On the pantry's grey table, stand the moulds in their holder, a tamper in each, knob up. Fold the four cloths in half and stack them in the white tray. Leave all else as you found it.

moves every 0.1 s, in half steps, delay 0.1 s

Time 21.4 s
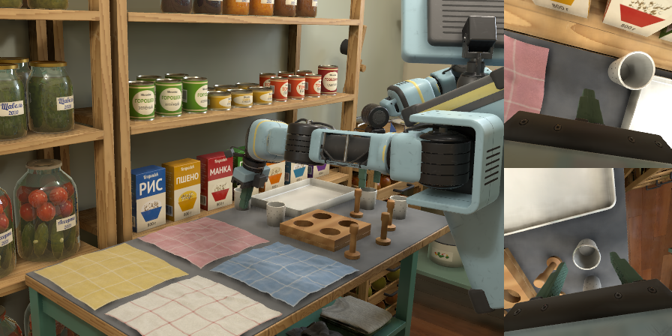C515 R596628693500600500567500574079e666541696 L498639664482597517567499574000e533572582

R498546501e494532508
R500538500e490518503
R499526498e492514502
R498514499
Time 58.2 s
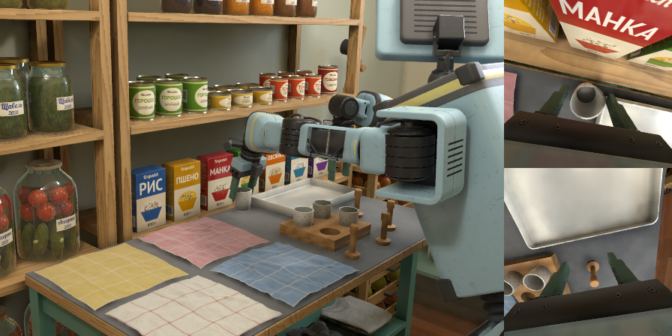C515 R570618684500600500567500575070e642574709 L496637685481597517567500575069e531572603

hold
L500500500500500500497
hold
L500500500500500500497
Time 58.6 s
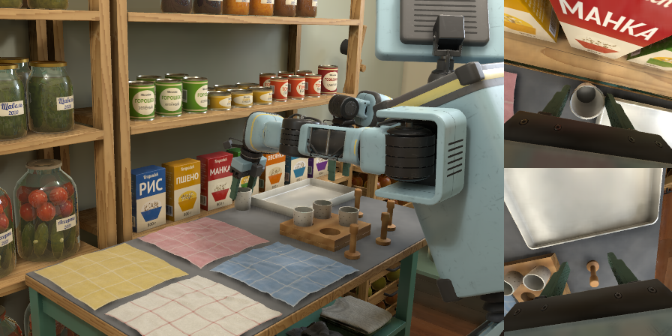C515 R570618684500600500567500575070e642574709 L496637685481597517567500575064e531572603

hold
L500500500500500500497
hold
L500500500500500500497
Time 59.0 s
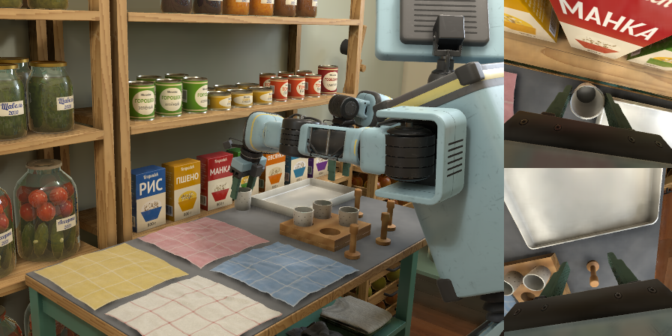C515 R570618684500600500567500575070e642574709 L496637685481597517567500575058e531572603

hold
L500500500500500500497
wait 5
L500494500
L500486500
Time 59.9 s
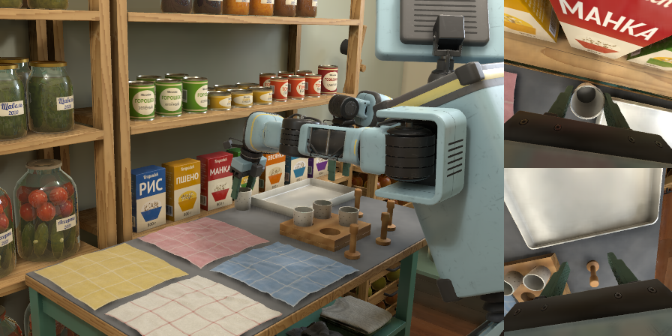C515 R570618684500600500567500575070e642574709 L496637685481597517567500575054e531572603

L500472500
L500460500
L500446500
L503436497
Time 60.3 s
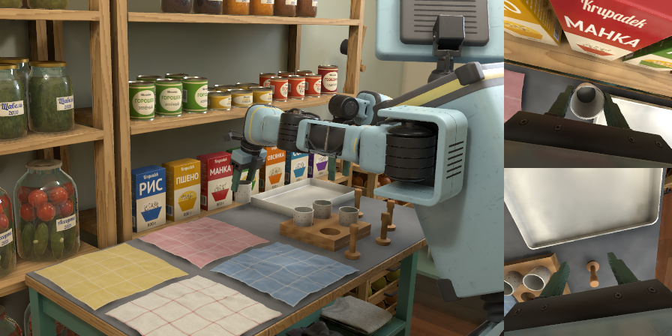C515 R570618684500600500567500575070e642574709 L496628685481597517567500575054e529567602

L509424489
L518424478
L529450464
L538482453
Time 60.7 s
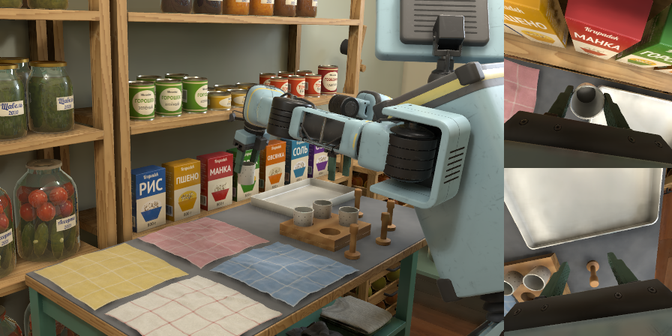C515 R570618684500600500567500575070e642574709 L500614681481597517567500575054e520557594

L544498447
L552500438
L560500429
L563502426
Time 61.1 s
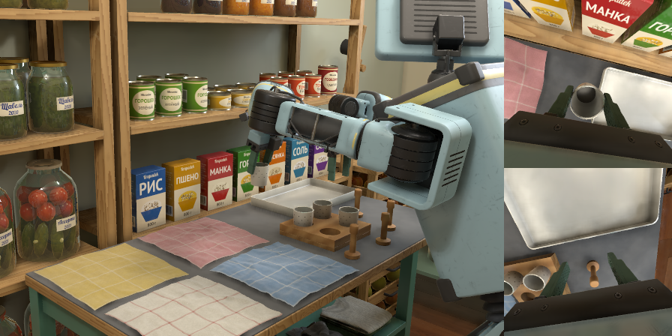C515 R570618684500600500567500575070e642574709 L511613667481597517567500575054e510553581

L562502429
L563504426e478480456
L563504426
L562502429
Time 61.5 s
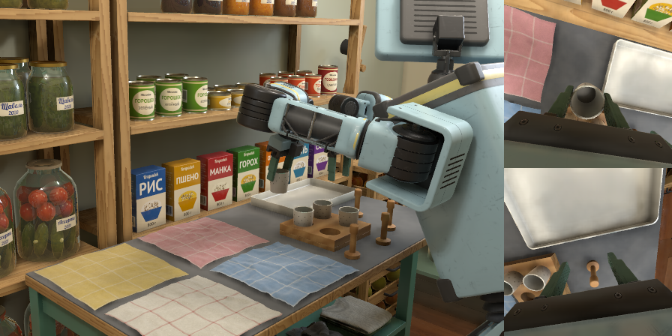C515 R570618684500600500567500575070e642575709 L525613651481597517567500575054e505549571

L562502429
L562502429
L562502429
L562502429e497484482
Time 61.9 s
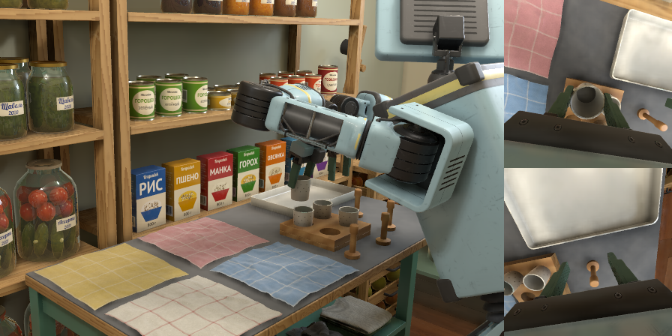C515 R570618684500600500567500575070e642574709 L538613635481597517567500574054e503547564

L562504429
L559506432
L553514440
L536534460
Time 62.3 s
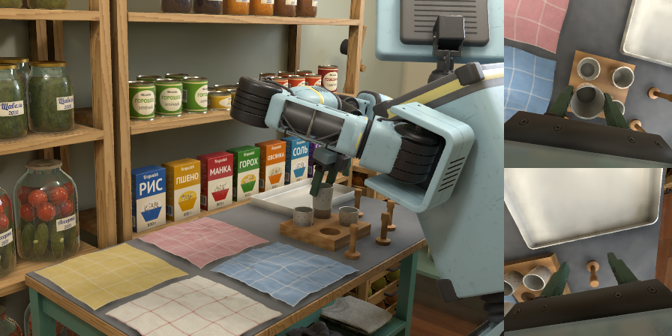C515 R570618684500600500567500575070e642574709 L551615620481597517567500575054e502545563

L519550480
L506548494
L502540499
L500528500
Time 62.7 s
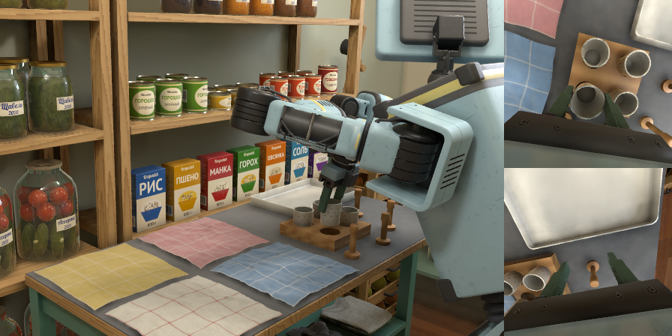C515 R570618684500600500567500575070e642574709 L554625617481597517567500575054e502552566

L500518500
L500508500
L500504500
hold
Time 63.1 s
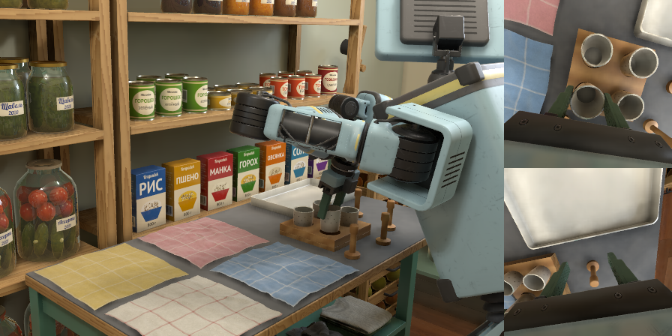C515 R570618684500600500567500575070e642574709 L554627617481597517567500575054e502554566

hold
L500502500
L501504498
L501508498e501500502
L501512498e504500505
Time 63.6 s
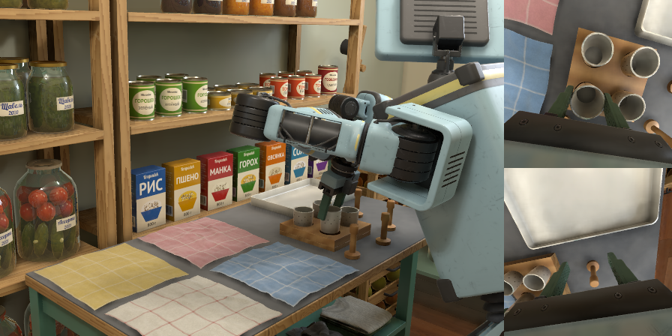C515 R570618684500600500567500575070e642574709 L554628617481597517567500575054e502554566

L500516500
L500520500
L500518500
L500514500
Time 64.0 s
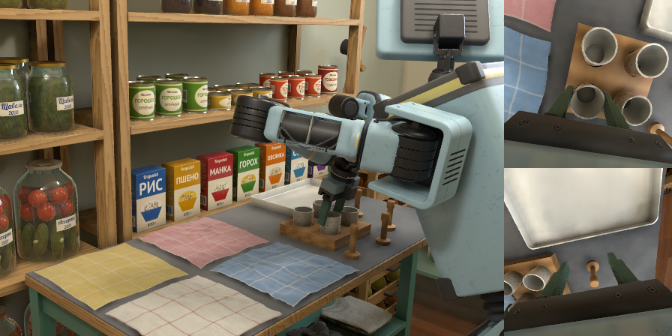C515 R570618684500600500567500575070e642574709 L554632616481597517567500575054e502556567

L500510500
L500506500
hold
hold
L500502500500500500517
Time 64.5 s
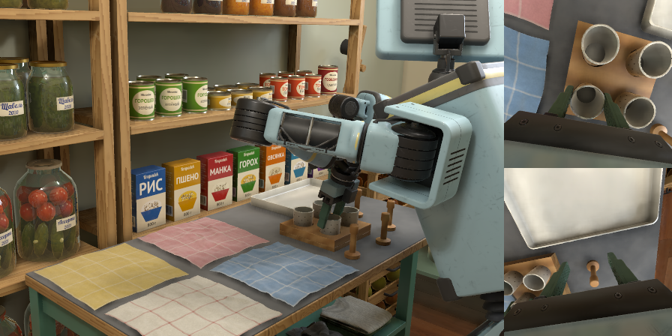C515 R570618684500600500567500575070e642574709 L554633616481597517567500574054e502557567

hold
hold
hold
hold
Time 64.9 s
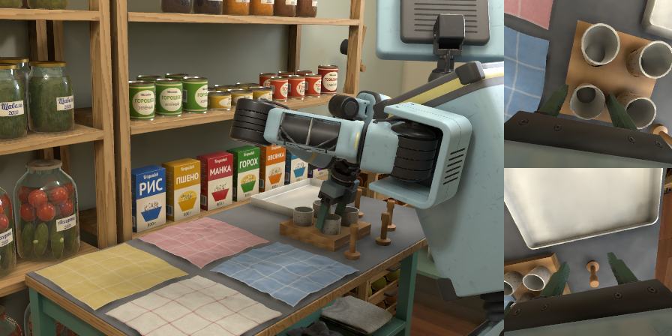C515 R570618684500600500567500575070e642574709 L554634616481597517567500574071e502557567

hold
L500496500
L500488500
L500476500
L500464500
L499450498
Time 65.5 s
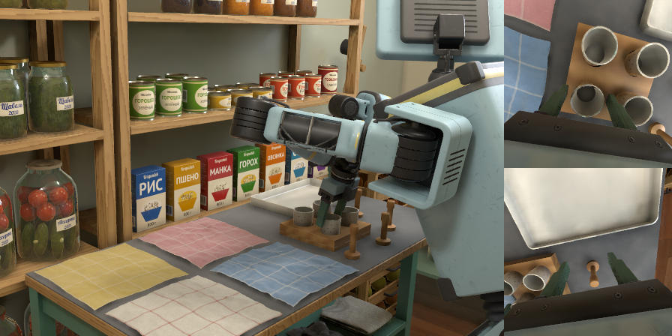C515 R570618684500600500567500575070e642574709 L554630617481597517567500575071e502554566

L500444494498500499497
L501456477491500490500
L500472460485500484497
L499490456484500482500
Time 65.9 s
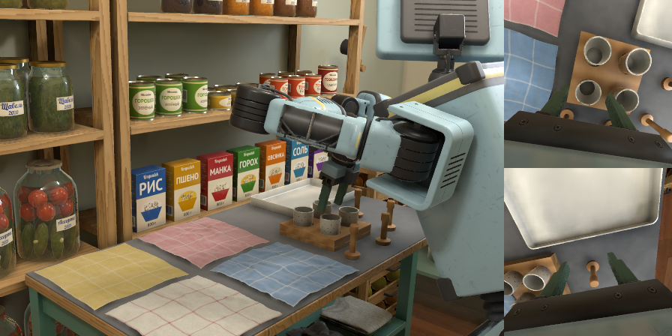C515 R570618684500600500567500575070e642574709 L554619613486598513567500575065e500549560

L500500460485500484497
L501502468488500487500
L501502477490500488500e493502477
L499502484493500492500
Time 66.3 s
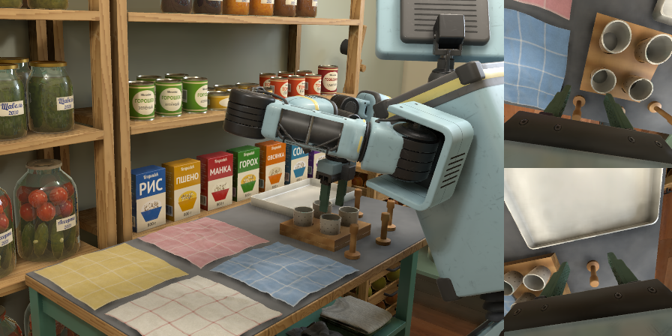C515 R570618684500600500567500575070e642574709 L554619605497600503567500575062e498550553

L499502490
L501500496498500499500
L500500500498500499497
L500500500500500500500
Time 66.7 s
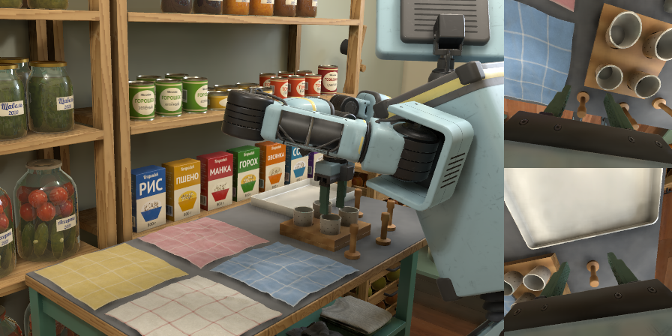C515 R570618684500600500567500575070e642574709 L554619603500600500567500574061e498550551

hold
L500500500
hold
hold
hold
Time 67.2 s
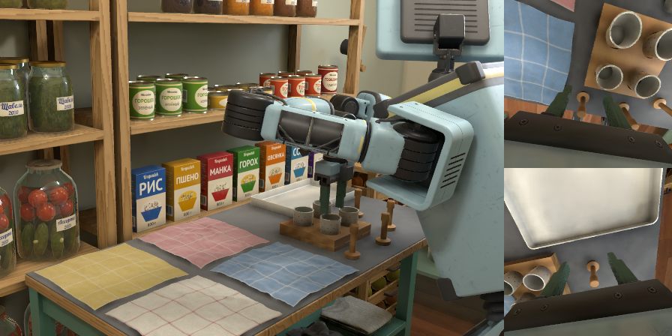C515 R570618684500600500567500575070e642574709 L554619603500600500567500575059e498550551

B495500500
B483499500
B469498499
B461498499
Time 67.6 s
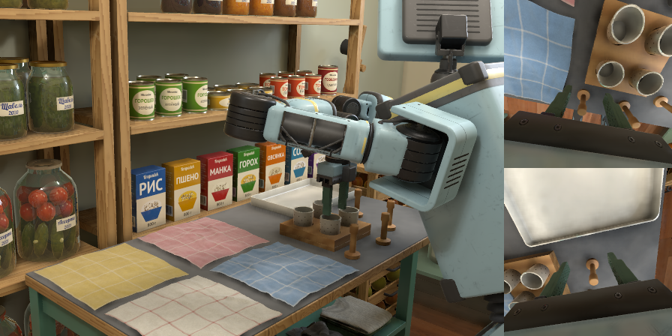C515 R575619680500600499567500574070e648574704 L559619599501600500567500574059e503550547

B463498500
B476498500
hold
hold
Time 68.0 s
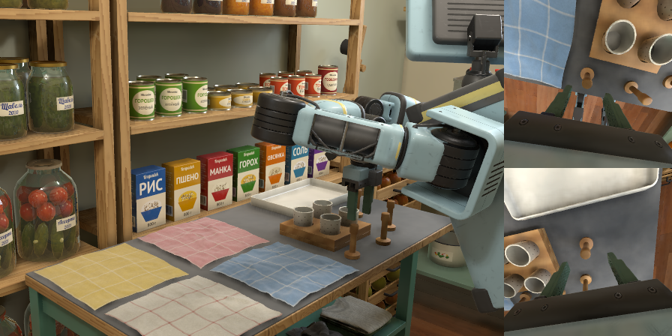C515 R585618672500600500567500574070e657574697 L569619591500600500567500574059e512550540

hold
hold
hold
hold
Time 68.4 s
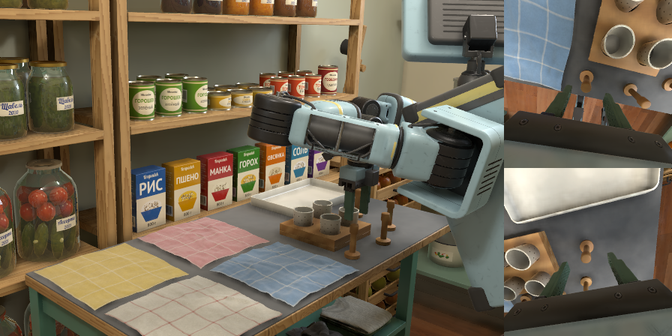C515 R584618673500600500567500574070e656574698 L568619592500600500567500574059e512550541

hold
R498504501500500500497 L498504501
R499508498500500500496 L499508498500500500497
R501514496 L498516499
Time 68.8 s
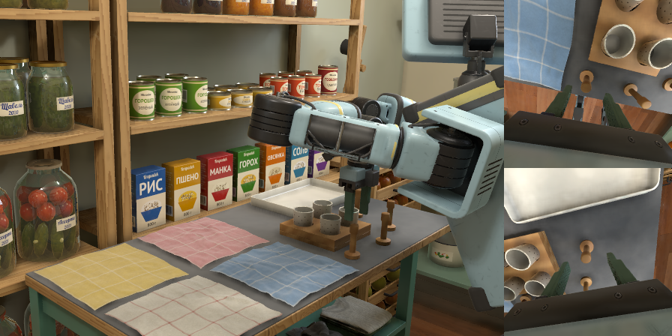C515 R584619673500600500567500574066e656574698 L568620592500600500567500574057e511551541

R499522496500500500497 L496522499500500500497
R499528496 L495530497
R499532496500500500497 L495534497500500500497
R499530496 L498532499
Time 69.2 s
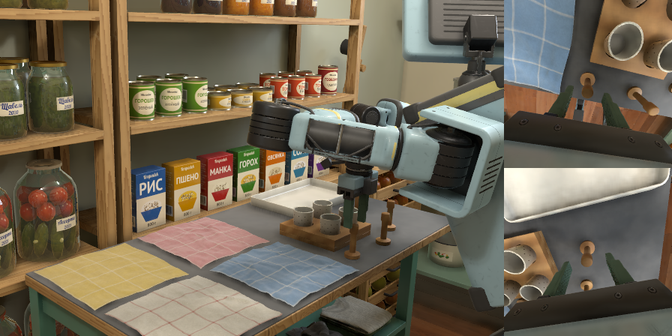C515 R584625672500600500567500574060e656577697 L567626592501600500567500574051e511555540

R499526498500500500497 L498526501500500500497
R500516500 L500518500
R501510502500500500497 L500510500500500500497
hold
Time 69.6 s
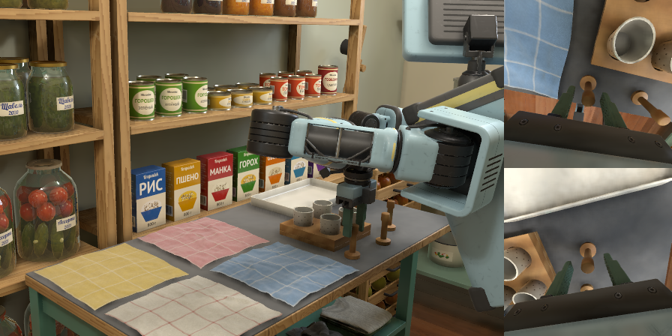C515 R584629672500600500567500574054e656580697 L566630592501600500567500574045e511558541

R500502500500500500497 L500500500500500500497
L500500500
R500500500500500500497
hold
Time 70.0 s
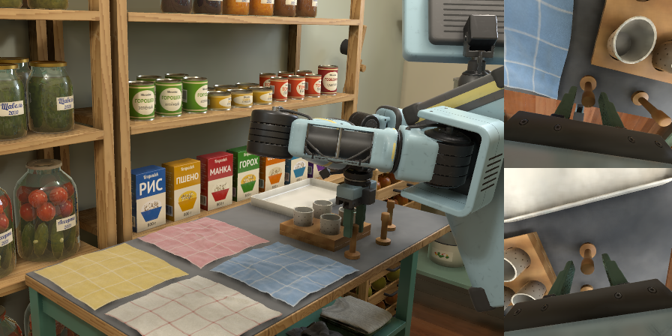C515 R584629672500600500567500574048e656580697 L566631592500600500567500574042e511558541

R500500500500500500497
hold
R500500500500500500497 L500500500500500500497
L500500500500500500496
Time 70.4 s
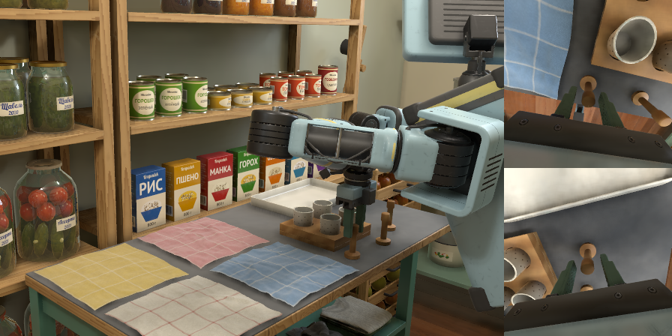C515 R584629672500600500567500574042e656580697 L566631592501600500567500574039e511558541

R500500500500500500497 L500500500500500500497
hold
R500500500500500500497 L500500500500500500497
hold
